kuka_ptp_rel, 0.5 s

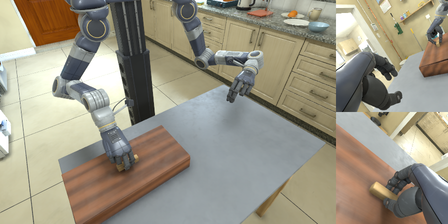R joints 97 37 -98 111 30 -62 9, 447 -297 93, 6 -2 -100, 100 7 6, 11, tips 16 35 124, 25 61 125, 4 61 126, -10 43 56, -22 42 51. L joints 69 28 -56 88 97 -81 -67, 468 180 182, 19 -60 -77, -40 67 -62, 31, tips 15 -24 124, 24 -70 125, 6 -70 125, -10 -40 66, -21 -39 59. Torso joints 635. Base. Camera 868 -369 654, -65 39 -65, 53 85 -3

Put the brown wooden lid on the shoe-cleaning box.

R: PTP_REL {A1 0.05, A2 -0.33, A3 0.23, A4 0.91, A5 -0.94, A6 -0.59, A7 0.90}
R: GRIP(0.0)
R: SET_thumb({thumb_x -1.7, thumb_y -0.3, thumb_z 0.4})
R: SET_middle({middle_x 0.1, middle_y -0.8, middle_z -1.3})
L: PTP_REL {A1 0.14, A2 -0.08, A3 0.00, A4 0.11, A5 -0.01, A6 -0.10, A7 0.00}
L: GRIP(30.5)
